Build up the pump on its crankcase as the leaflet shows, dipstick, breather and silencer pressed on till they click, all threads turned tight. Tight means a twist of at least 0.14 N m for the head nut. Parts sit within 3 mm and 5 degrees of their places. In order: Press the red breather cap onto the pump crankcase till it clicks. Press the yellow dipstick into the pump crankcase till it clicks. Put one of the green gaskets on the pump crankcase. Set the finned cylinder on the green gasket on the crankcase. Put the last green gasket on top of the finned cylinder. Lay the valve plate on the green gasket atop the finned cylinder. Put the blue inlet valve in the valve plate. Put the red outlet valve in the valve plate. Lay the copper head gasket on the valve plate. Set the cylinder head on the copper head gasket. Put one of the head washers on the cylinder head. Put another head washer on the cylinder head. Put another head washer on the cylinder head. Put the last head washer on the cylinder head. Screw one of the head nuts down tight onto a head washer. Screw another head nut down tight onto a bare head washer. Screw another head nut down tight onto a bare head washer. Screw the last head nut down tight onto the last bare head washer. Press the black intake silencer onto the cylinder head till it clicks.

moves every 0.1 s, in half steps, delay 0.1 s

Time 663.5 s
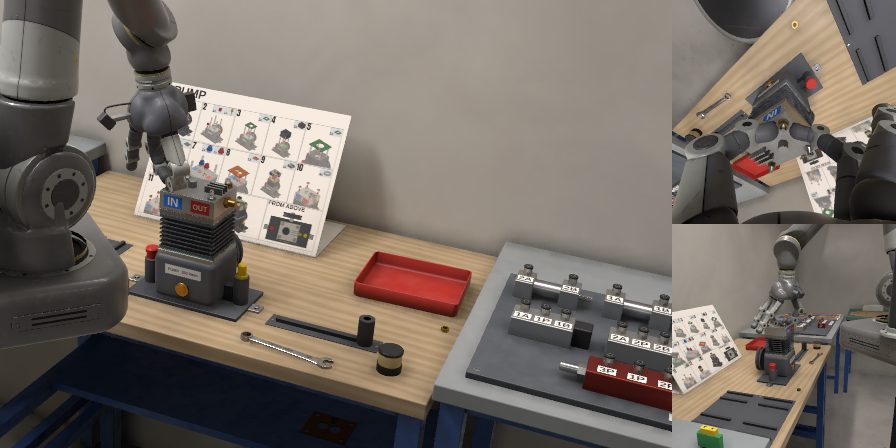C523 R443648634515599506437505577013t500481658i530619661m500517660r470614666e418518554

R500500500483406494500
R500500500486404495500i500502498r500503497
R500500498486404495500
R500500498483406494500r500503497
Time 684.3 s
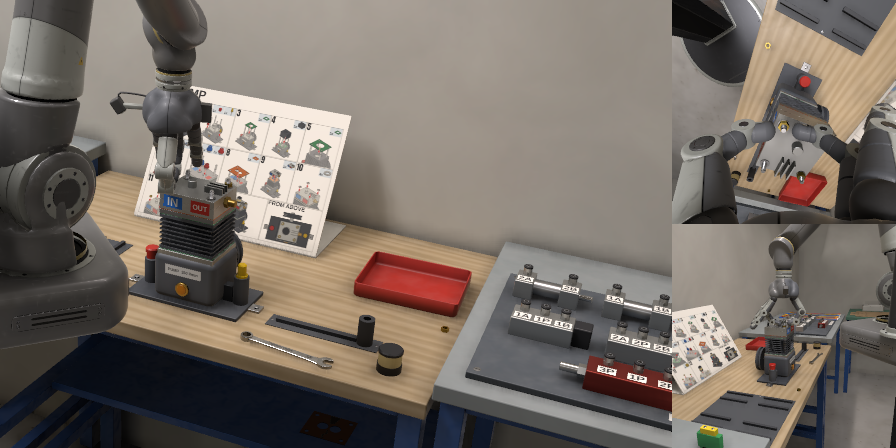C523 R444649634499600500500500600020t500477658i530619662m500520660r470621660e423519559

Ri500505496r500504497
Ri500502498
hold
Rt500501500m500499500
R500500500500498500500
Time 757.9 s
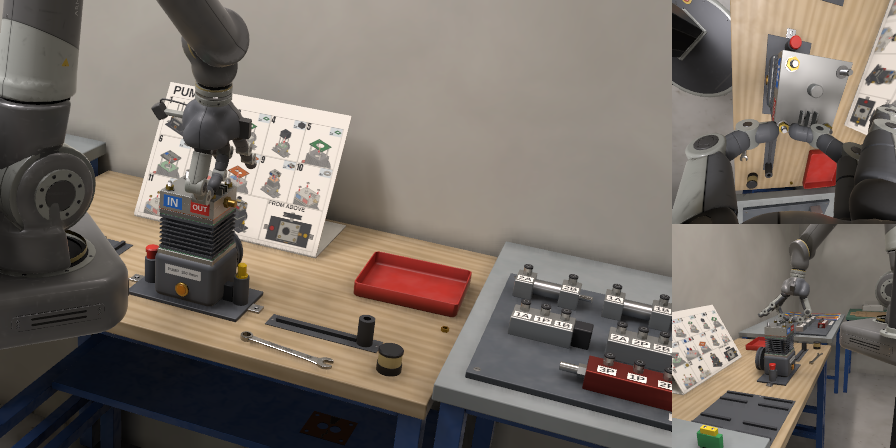C523 R462648627499599517518484597011t500482658i530620661m500516660r470619662e420518551

R500500500500498500500r500505496
hold
Rt500504500i500502498m500496500r500502498
Rt500505500m500495500
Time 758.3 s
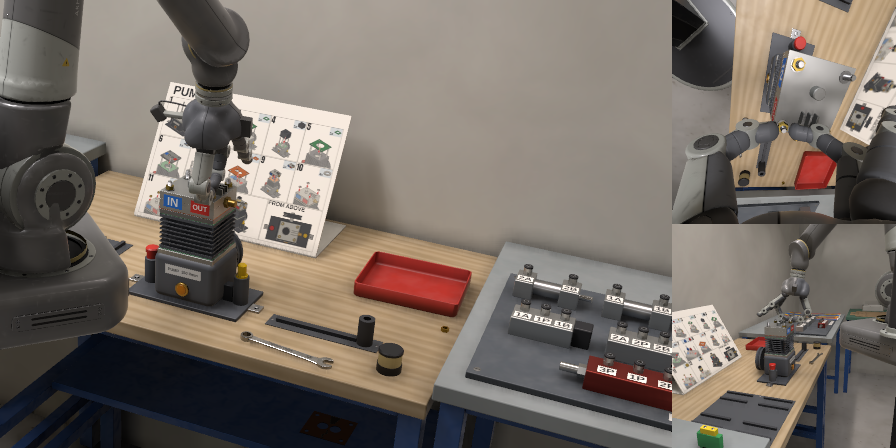C523 R462648627499599517517484597010t500482658i530624658m500515660r470622659e420518551

Rt500505500m500495500
Rt500500499m500499500
Rt500501498i500499501m500496497r500502498
Rt500503497i500494505m500494496r500499501
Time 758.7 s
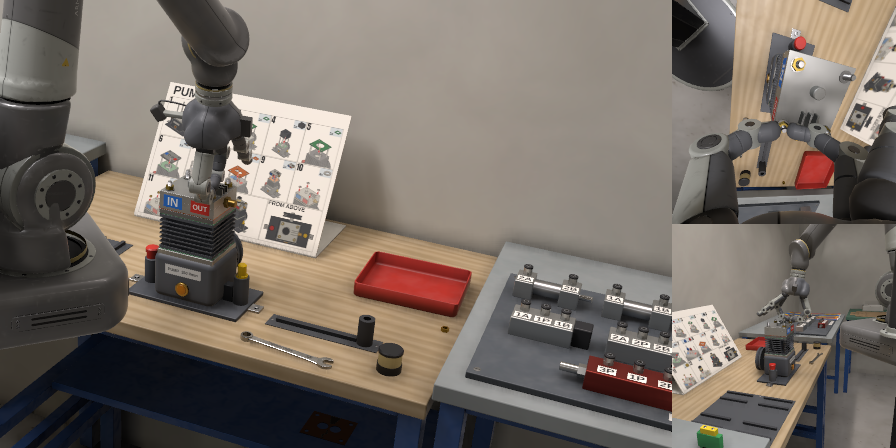C523 R462648627499599517518484597007t500483658i530625657m500513660r470622660e420518551

R500500500500506502500t500505497i500493506m500492495r500494505
R500500500501540506500i500492506r500492506
R502500498499578512500i500492506m500492496r500491507
R502500498499594516500i500492506r500492505
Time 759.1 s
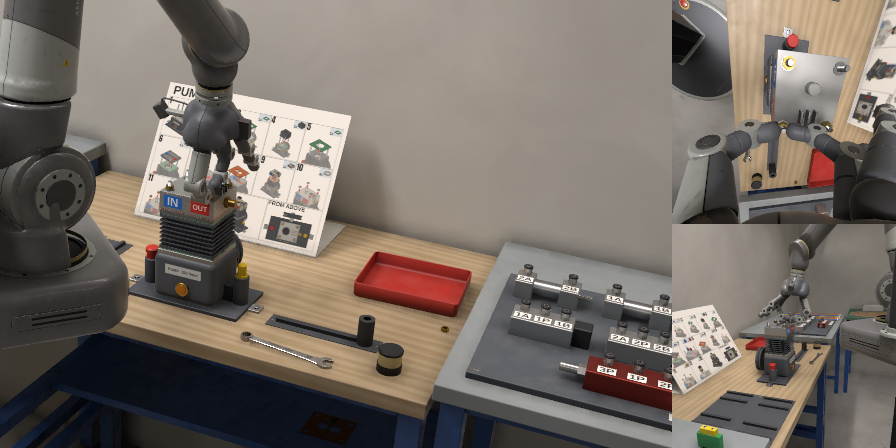C523 R462648627499599517547486587006t500484658i530615664m500513660r470614666e420518551

R502500498500596518500i500492505r500493505
R500500496500596518500i500492505r500495503
R500502496497596516500i500492505r500495503
R500502496497596516500i500492505r500497502
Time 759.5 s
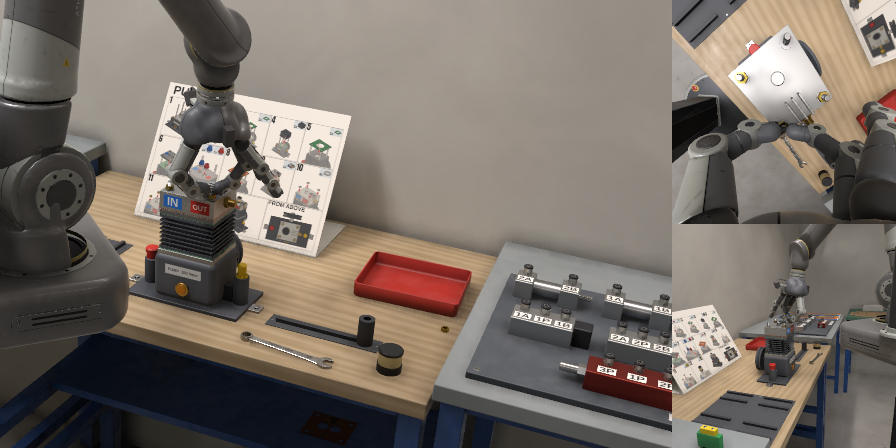C523 R462648627499599516594496533006t500484658i530606671m500513660r470606671e421518551

R498502496499596516500i500492504r500496502
R498500496499596516500
R498500496500596518500i500496502r500498501
R498502496500598518500i500496501r500497501
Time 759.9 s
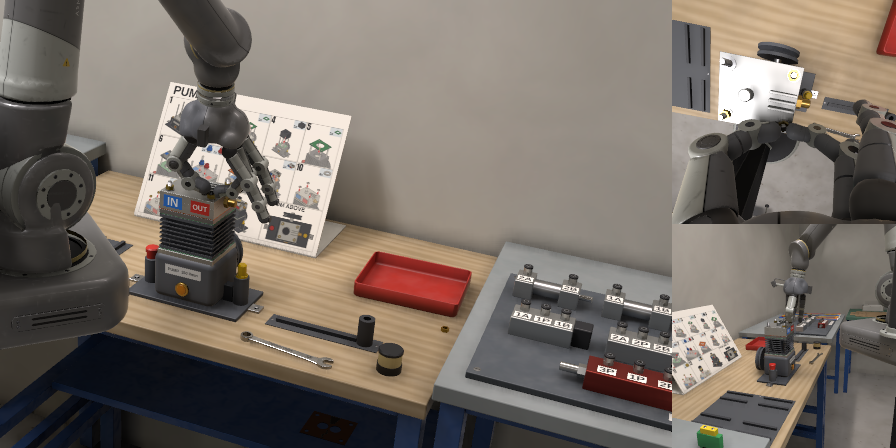C523 R462648627498599517592508461006t500484658i530598675m500513660r470602673e421518551

R496502496497596516500
R496500498497596516500
R496500498500596518500r500496502
R496500498499596516500
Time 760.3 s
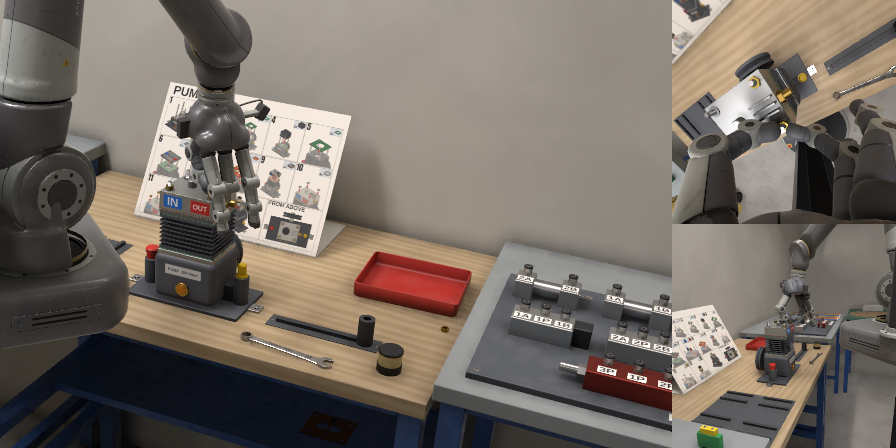C523 R462648627498599517540516410005t500484657i530594676m500512660r470598675e420518551

R496502500499596516500m500492496r500496501
R498502500499584514500
R500502500499548508500t500504499r500499500
hold
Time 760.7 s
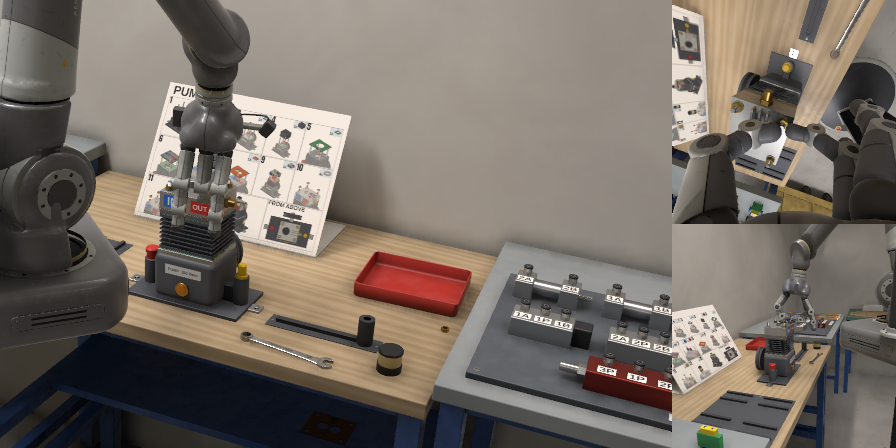C523 R461648627498599517483516403004t500485657i530594676m500512660r470594676e420518550

hold
R502502500500496500500t500503499m500493496
R502502500500488500500t500501500m500497499
R502502500501456494500t500499500m500501500
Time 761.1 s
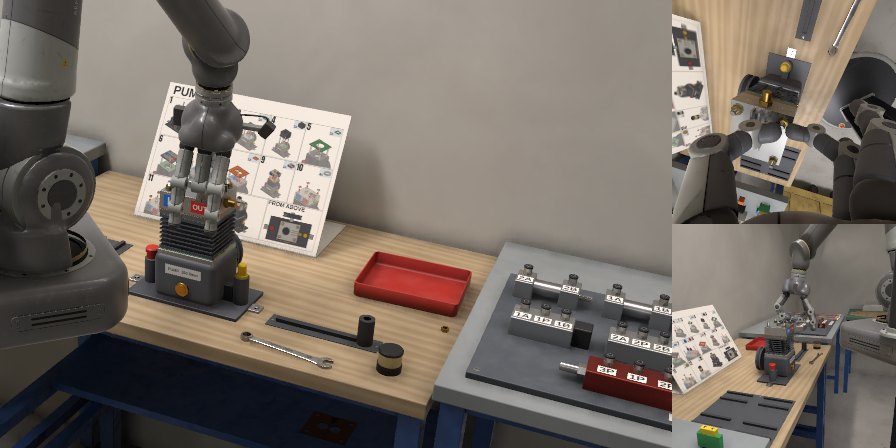C523 R461648627498599517485516402004t500485657i530594676m500512660r470595676e420518551

R502502500501424486500t500498500m500502500
R502502500501406484500t500497500m500503500
R502502500501402484500t500495500m500504500
R502500500503402484500t500495500i500511495m500506500r500511494
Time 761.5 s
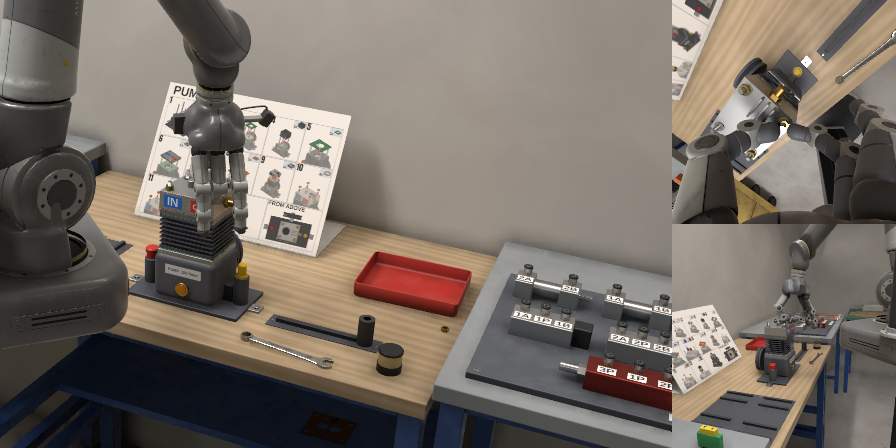C523 R462648627498599516549515414010t500482657i530594676m500515660r470595676e421518551

R500500500503404484500t500497501i500520489r500520489
R500500502501404484500t500498501r500520488
R500500502501402484500i500518488r500514491
R500500502501402484500i500513491r500511492
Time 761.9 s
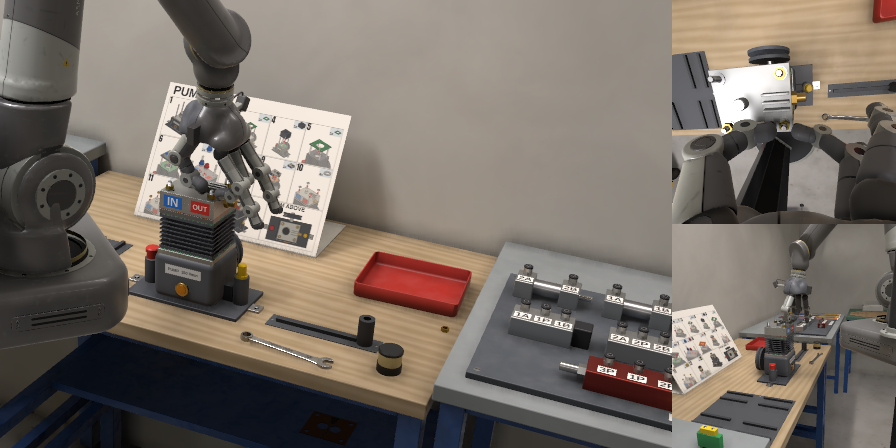C523 R462648627498599516596506471018t500479658i530615664m500520660r470616664e421518551

R500500500503404484500r500508494
R500500500501408484500i500503497r500505496
R500502502487440491500r500502498
R500504504474478496500i500503498
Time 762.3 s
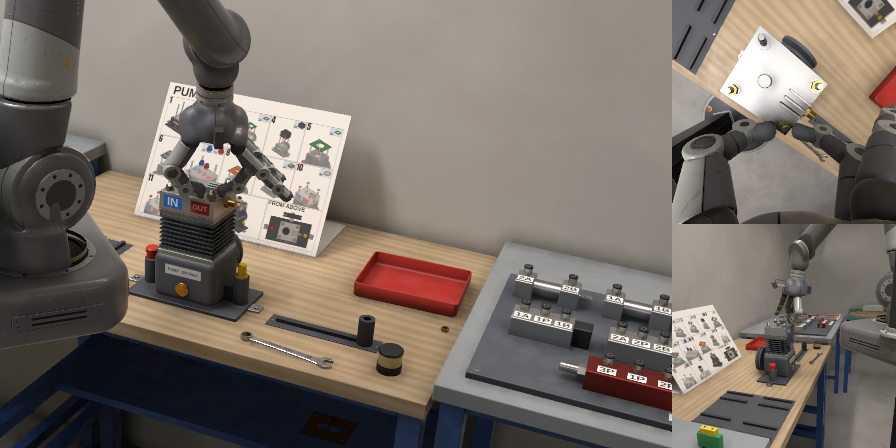C523 R462648627499599512594497533018t500478658i530621660m500520660r470624658e422518553

R501506506476498498500i500505496r500501499
R500506502486502497500i500503497r500503497e511506529
R500504500494500499500
R498504500
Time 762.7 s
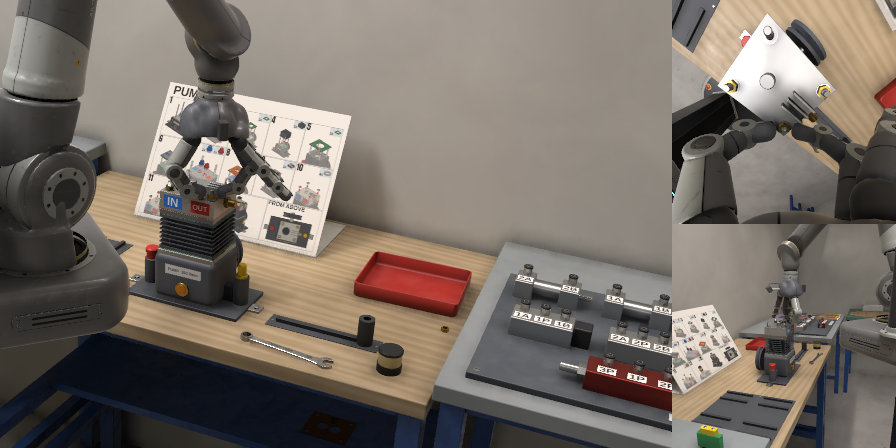C523 R462649627500600500594500534018t500478658i530623659m500520660r470622659e425519559

Ri500503497
hold
hold
Rt500503500i500503497m500497500r500502498
Rt500505500m500495500
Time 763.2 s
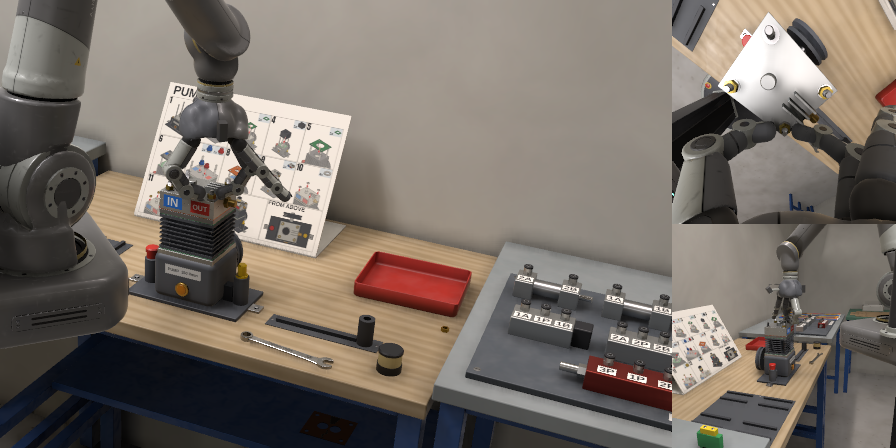C523 R462650627500600500594500534018t500478658i530622659m500520660r470622659e425519559

hold
Rt500504500m500495500
R500502500t500503500m500501500
Rt500501499i500503497m500495498
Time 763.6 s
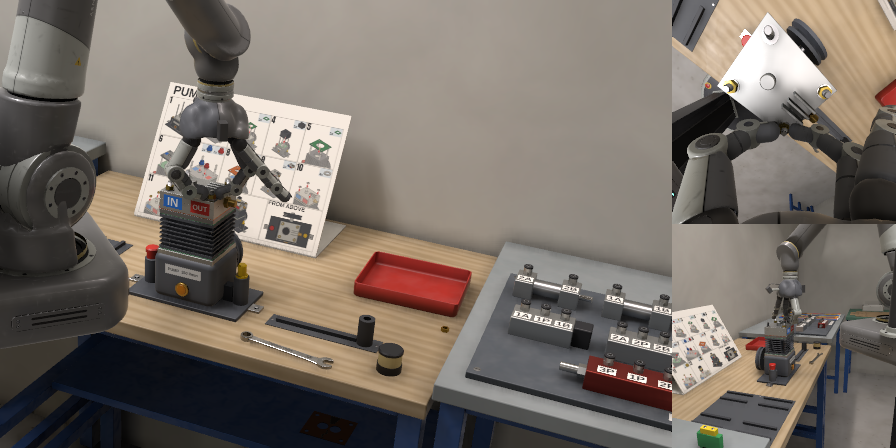C523 R462650627500600500594500534010t500483658i530621660m500516660r470621660e425519559

Rt500509494i500500499m500482489r500500499
Rt500517488i500497503m500470479r500497503
Rt500520486i500494505m500467475r500494505
Rt500521486i500494505m500466475r500494505
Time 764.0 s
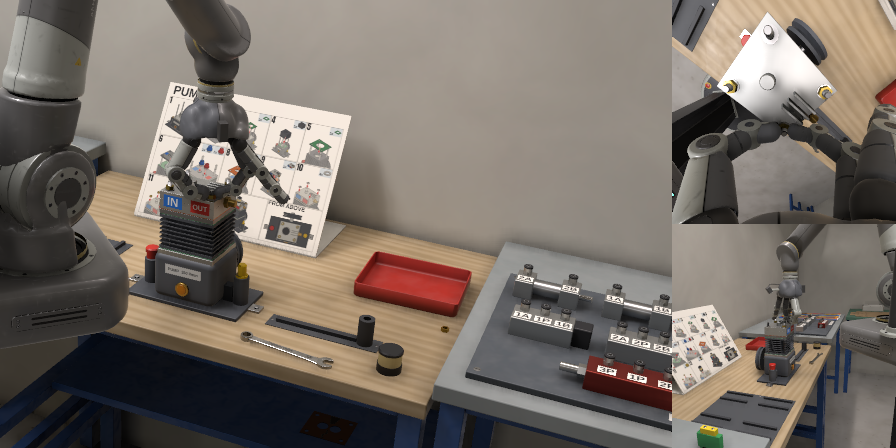C523 R462650627500600500594500534008t500484657i530617664m500515659r470617664e425519559

Ri500493505r500493505
Ri500494504r500494504
Ri500495503r500495503
Rt500521485i500495503r500495503
Ri500495503r500494503
Ri500494503r500494503
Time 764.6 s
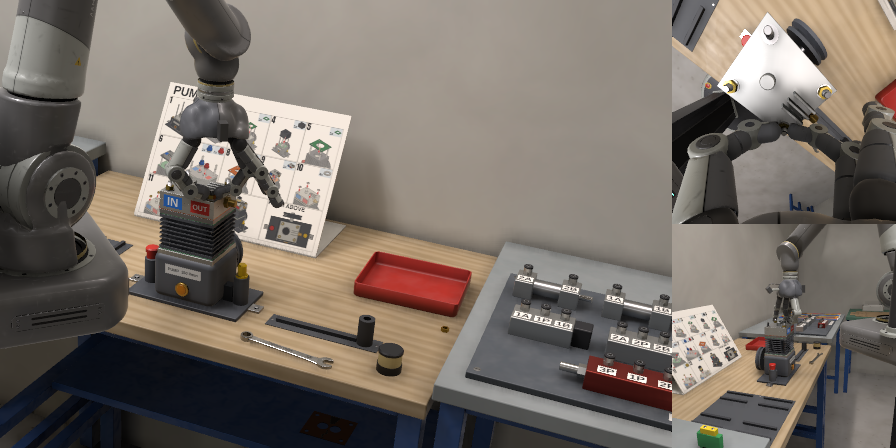C523 R462650627500600500594500534007t500484657i530607671m500515660r470607671e425519559

R500500500498502500500r500494503
R500498500498520500500i500496502r500494503
R500496500500540500500t500520486i500495502m500467476r500494503
R500494498502550500500t500518488i500494503m500471480r500494503
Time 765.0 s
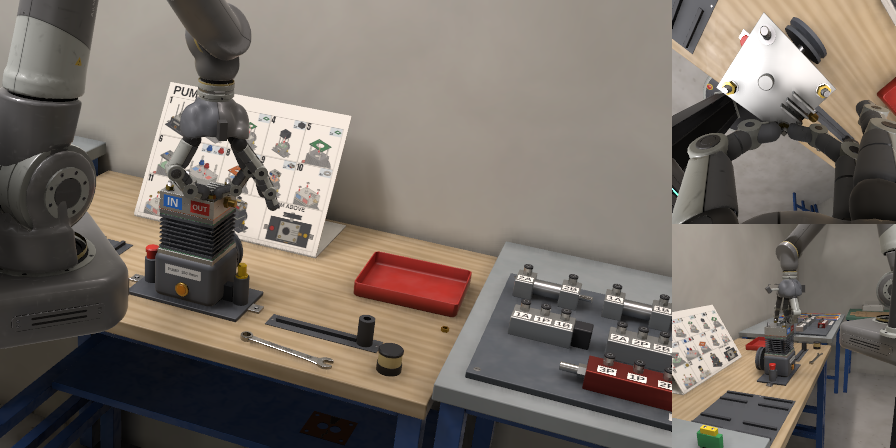C523 R462650627500600499597501524007t500484658i530601674m500514660r470599675e425519559

R500494498500550500500t500518487i500495502m500470478
R498494498500550500500t500520485i500496501m500467475
R498494498500552498500t500521484m500466473r500499500
R498494498500550498500
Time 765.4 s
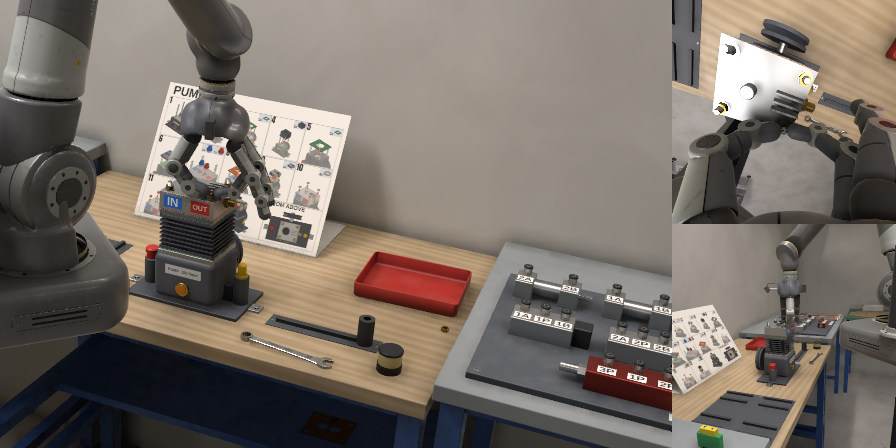C523 R462649627499600499599500485007t500484658i530594676m500514661r470594677e425519559

R498494498500548500500i500501500
R498494498500532500500
hold
hold
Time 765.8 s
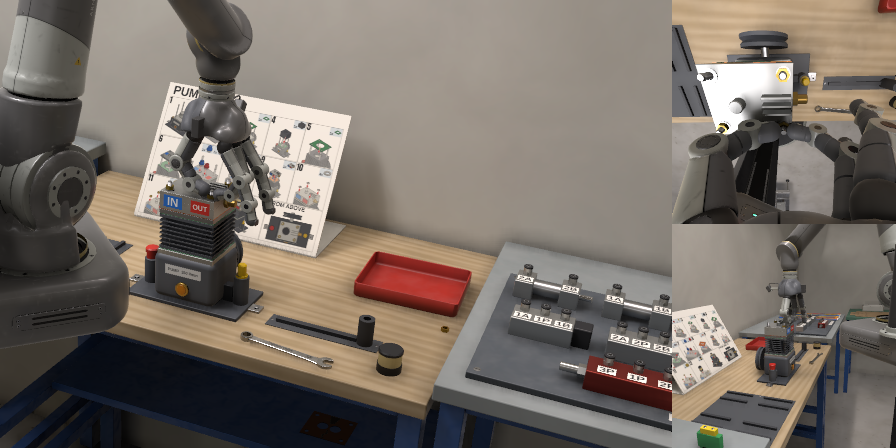C523 R462649627500600499591500458007t500484658i530595676m500514661r470594677e425519559

Rt500518487m500471479
Rt500507496m500488494
Rt500499500m500501500
Rt500498500m500502500
Rt500495500m500504500
